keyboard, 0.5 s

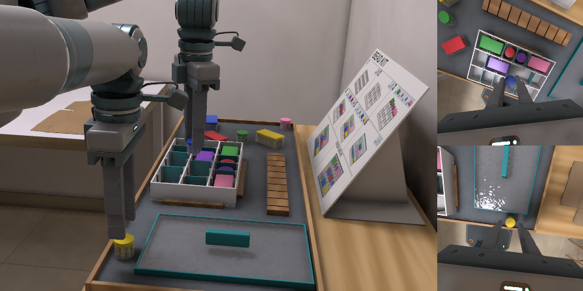R -133 371 645, 0 100 0, -10 0 -99, 45. L -38 339 935, 0 100 1, 42 1 -91, 29. Camera 1228, 1 35 94, 100 -4 0

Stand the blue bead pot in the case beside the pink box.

R> s1 L> d5 f8 s70 x29
